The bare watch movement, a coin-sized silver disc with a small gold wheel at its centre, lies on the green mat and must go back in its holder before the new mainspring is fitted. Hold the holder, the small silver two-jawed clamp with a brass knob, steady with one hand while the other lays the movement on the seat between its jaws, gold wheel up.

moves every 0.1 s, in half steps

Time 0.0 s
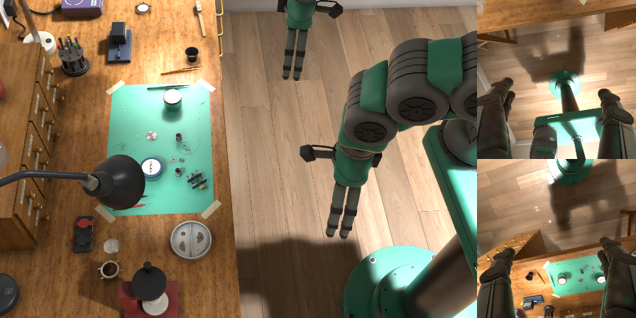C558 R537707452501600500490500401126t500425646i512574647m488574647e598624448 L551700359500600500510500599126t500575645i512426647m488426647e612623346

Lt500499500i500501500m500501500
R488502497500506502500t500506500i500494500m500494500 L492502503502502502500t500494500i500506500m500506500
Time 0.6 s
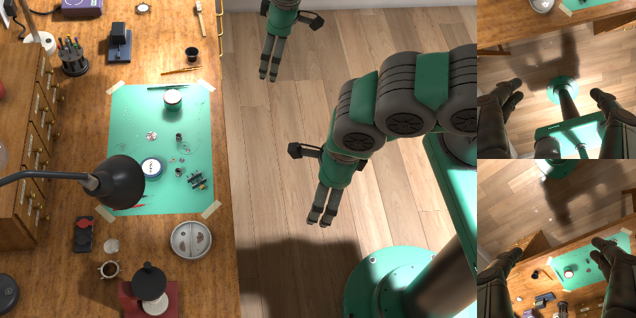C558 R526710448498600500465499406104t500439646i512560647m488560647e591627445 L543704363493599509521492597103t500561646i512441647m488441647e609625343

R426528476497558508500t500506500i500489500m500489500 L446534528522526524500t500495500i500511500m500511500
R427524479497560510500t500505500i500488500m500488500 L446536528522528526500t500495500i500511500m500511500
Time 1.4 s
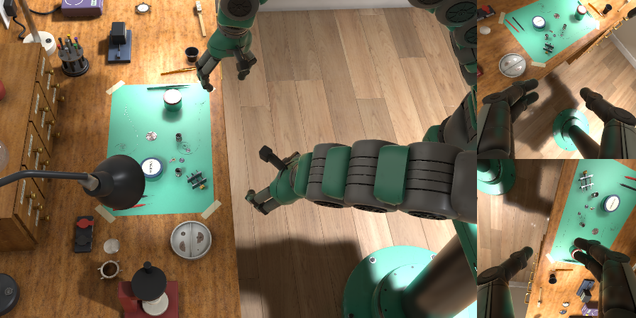C558 R497720439488599499407488465061t500455646i512533647m488533647e569640439 L521719373466583545563484576063t500544646i512464647m488464647e601639324

R439530479491560507500t500508500i500495500m500495500 L458540523517524535500t500492500i500503500m500503500
R437530481491560509500t500511500i500494500m500494500 L456542523517524537500t500490500
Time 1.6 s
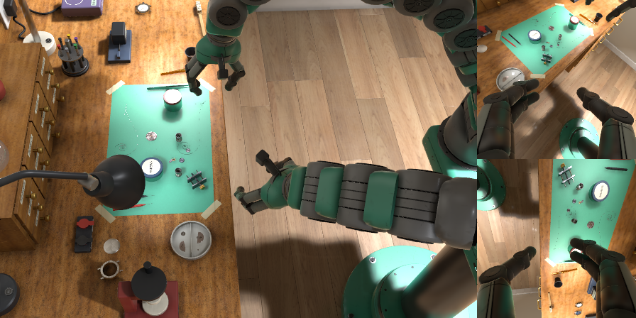C558 R491723437485599499402485487052t500460646i512529647m488529647e565644438 L516723376460575552571489570057t500540646i512466647m488466647e599645318

R437530481491558509500t500512500 L456544523517522539500t500493499i500507499m500507499
R437536481489558509500t500505500i500499500m500499500 L456548525515520539500t500498500i500501500m500501500
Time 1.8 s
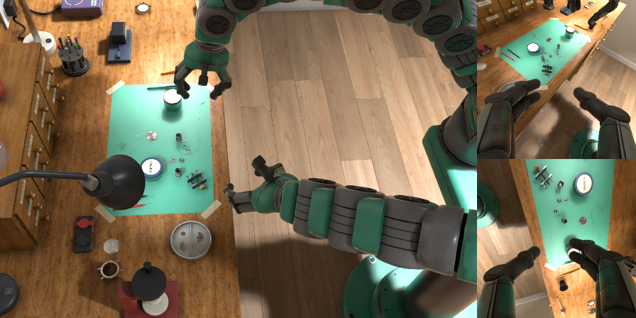C558 R484726434483598499402483508042t500468646i512527647m488527647e560648436 L511727378455566560577495563049t500535646i512469647m488469647e596655312

R437538481487558509500t500508498i500493498m500493498 L456550527515518539500t500497499i500502499m500502499
R441534482487556509500t500503500i500499500m500499500 L460550525513516537500t500499500i500498500m500498500e476612468
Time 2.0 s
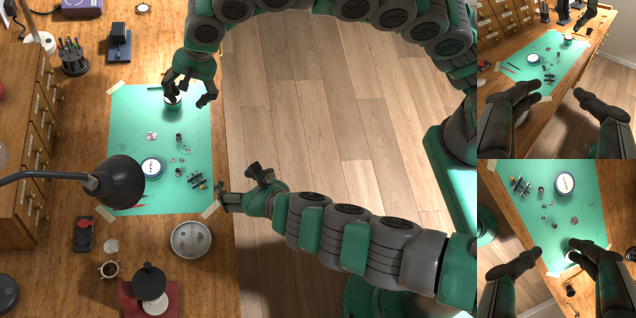C558 R477730432480598499406481529037t500470645i512524646m488524646e555653436 L506732381451557566581503558048t500534645i512469646m488469646e593666307

R447538482489548507500t500505499i500497499m500497499 L468546524510512533500e479594484
R449536482490544505500t500500501i500502501m500502501 L470542520508508529500e478572496
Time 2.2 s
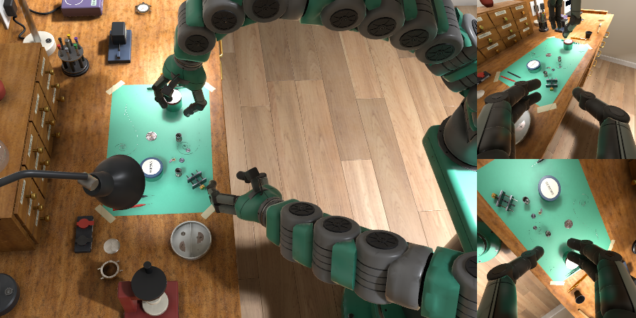C558 R472733431478598499413481545035t500472645i512524646m488524646e551658435 L502736383448550569583511555048t500534645i512468646m488468646e590676306

R447536482489544507500t500501500 L472542522508508525500e473558506
R445546482489544507500 L468544522506506525500e469550516
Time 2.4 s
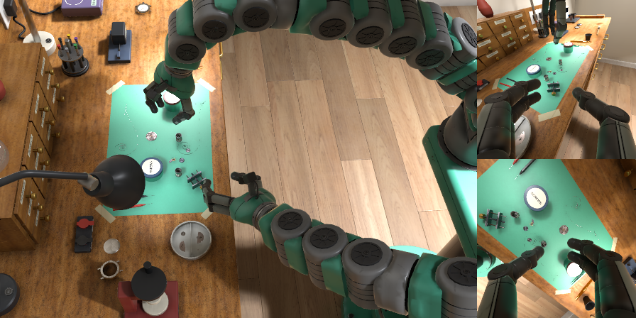C558 R466738429476597499422481559036t500472645i512525647m488525647e547663434 L499741385446543572583516553049t500534645i512468646m488468646e587682306

R445546482492532505500 L470544522503504516500e468542522
R447544482494518504500i500501500m500501500 L474538520501502508500e474528528
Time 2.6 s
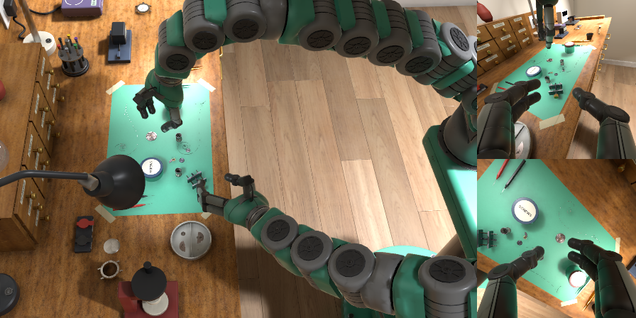C558 R460742427475597499428482567036t500473645i512525647m488525647e542669433 L496745388445540573583520552049t500534645i512468646m488468646e584687308

R457542487498508502500 L481528519e480518527
R467534490 L487522517e484514521
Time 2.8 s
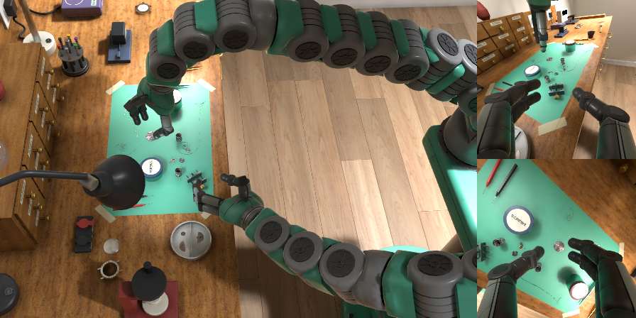C558 R456746425475597499430483569036t500473645i512526647m488526647e537676433 L494748389445539573583520552049t500534645i512468646m488468646e581689311

R478520494 L493512510
R492508497
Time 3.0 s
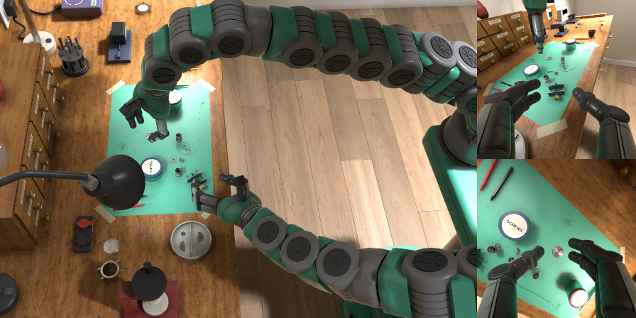C558 R454747425474597499430482569036t500473645i512526647m488526647e535680432 L493749390444539573583520552049t500534645i512468646m488468646e580690313

L500500502
hold
